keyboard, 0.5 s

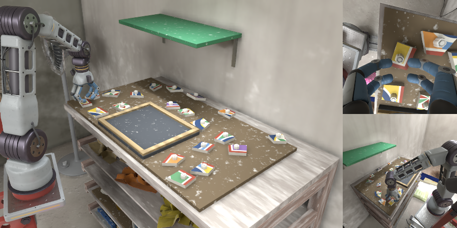R -409 665 1408, 0 100 -1, 62 1 78, 28, tips 18 -22 130, 18 23 130, -18 23 130, -18 -23 130. Base. Camera 712, 0 47 88, 100 0 0

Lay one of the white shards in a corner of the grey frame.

> f17 x14 thumb 0 3 0 index 0 -6 0 middle 0 -6 0 ring 0 6 0
